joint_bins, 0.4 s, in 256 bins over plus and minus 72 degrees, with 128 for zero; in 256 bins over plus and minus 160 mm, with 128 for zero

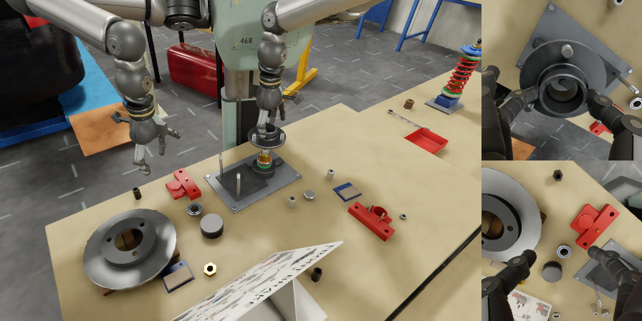R joints 126 70 -130 133 -78 5 -6, 372 -341 191, -1 0 -100, -91 41 1, 63, tips 0 -41 145, 23 103 129, 0 40 146, -23 103 129. L joints 115 1 -105 136 -63 8 10, 269 -5 195, 1 3 -100, 83 -55 0, 50, tips 0 36 145, 23 -79 145, 0 -31 146, -23 -79 145. Torso joints 798. Base. Camera 968 -192 707, -73 11 -67, 14 99 1

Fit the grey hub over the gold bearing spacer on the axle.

128 128 128 128 128 128 128 128 128 128 128 128 128 128 128 128 128 128 128 128 120 123 120 125 129 118 127 71 128 128 128 128 128 128 128 128 128 128 128 128 128 128 128 128
